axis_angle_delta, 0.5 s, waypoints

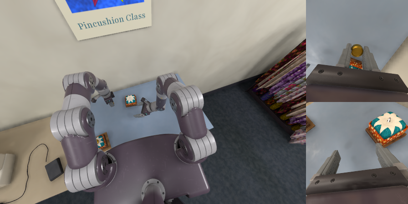R 441 14 60, 30 74 -60, 93 -38 0, 94. L 526 200 98, 1 0 -100, 97 26 1, 31. Base. Camera 10 -14 882, 50 -11 -86, -22 -98 0

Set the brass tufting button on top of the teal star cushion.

right position: 0.0 0.0 0.0
left position: 3.5 -9.1 -0.2; rotation: -0.02 -0.01 1.00 21.8; gripper: 0.0
base: 0.0 0.0 0.0
